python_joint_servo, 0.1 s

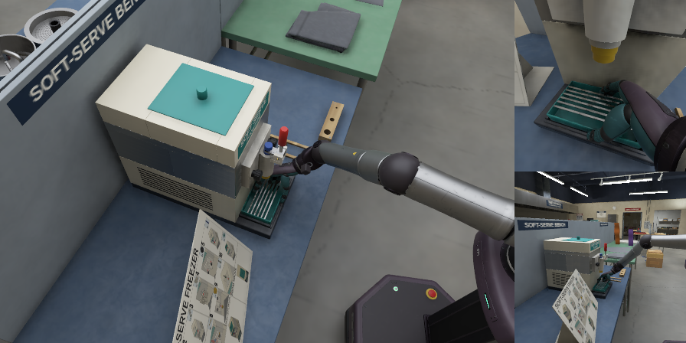R joints 25 93 -31 47 -70 -55 107, 677 -272 53, 18 52 -83, 96 -27 4, 80, tips 12 1 125, 23 100 125, 7 92 126, -10 43 56, -22 41 51. Torso joints 773. Base. Camera 682 390 1188, 4 -55 -83, -99 -13 4
arm.servo_j([0.430, 1.631, -0.545, 0.826, -1.229, -0.955, 1.874])
arm.gripper.move(0.080)
arm.move_thumb(0.012, 0.001, 0.125)
arm.move_index(0.023, 0.100, 0.125)
arm.move_middle(0.007, 0.092, 0.126)
arm.move_ring(-0.010, 0.043, 0.056)
arm.move_little(-0.022, 0.041, 0.051)
torso.move(0.773)
base.move(0.000, 0.000, 0.000)

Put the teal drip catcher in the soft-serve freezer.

arm.servo_j([0.423, 1.621, -0.539, 0.853, -1.212, -0.947, 1.850])
arm.gripper.move(0.096)
arm.move_thumb(0.014, -0.013, 0.123)
arm.move_index(0.023, 0.105, 0.124)
arm.move_middle(0.007, 0.108, 0.125)
arm.move_ring(-0.010, 0.043, 0.059)
arm.move_little(-0.022, 0.041, 0.053)
